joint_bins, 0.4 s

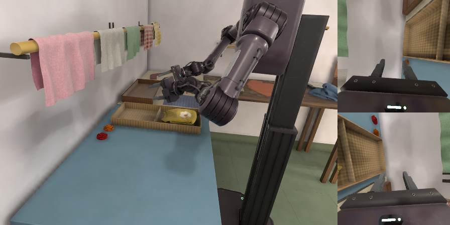R joints 54 69 -108 119 34 -23 -23, 507 -171 211, 86 37 -35, 36 4 93, 51. L joints 23 39 -83 117 58 -41 -61, 485 52 210, 92 -19 -35, -36 -4 -93, 50. Torso joints 826. Base. Camera 170 994 547, 22 -89 -40, -96 -26 6

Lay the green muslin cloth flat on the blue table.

114 102 120 102 198 150 95 118 130 110 117 99 165 176 108 115 128 128 128 128
